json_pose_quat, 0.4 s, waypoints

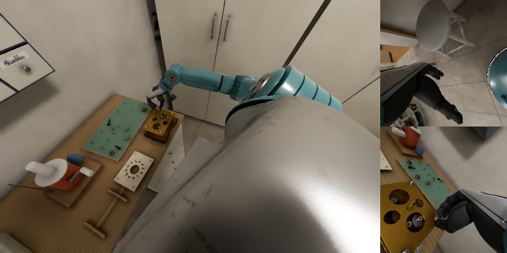R 509 -348 860, 4 1 -100, 87 49 4, 13, tips 15 31 124, 24 60 126, 6 59 125. L 103 306 611, -63 -10 -77, -52 -68 51, 96, tips 15 12 123, 21 -106 124, 4 -106 125. Base. Camera 103 -59 1363, 31 -46 -83, -83 -56 0
{"right": {"position": [0.509, -0.348, 0.860], "rotation": [0.015, 0.506, 0.862, 0.016], "gripper": 0.013, "thumb": [0.015, 0.031, 0.124], "index": [0.024, 0.060, 0.126], "middle": [0.006, 0.059, 0.125]}, "left": {"position": [0.103, 0.306, 0.611], "rotation": [0.176, 0.870, -0.356, -0.293], "gripper": 0.096, "thumb": [0.015, 0.012, 0.123], "index": [0.021, -0.106, 0.124], "middle": [0.004, -0.106, 0.125]}, "base": [0.000, 0.000, 0.000]}

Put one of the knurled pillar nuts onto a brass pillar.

{"right": {"position": [0.509, -0.348, 0.851], "gripper": 0.001, "thumb": [0.017, 0.047, 0.119], "index": [0.022, 0.051, 0.123], "middle": [0.007, 0.054, 0.123]}}
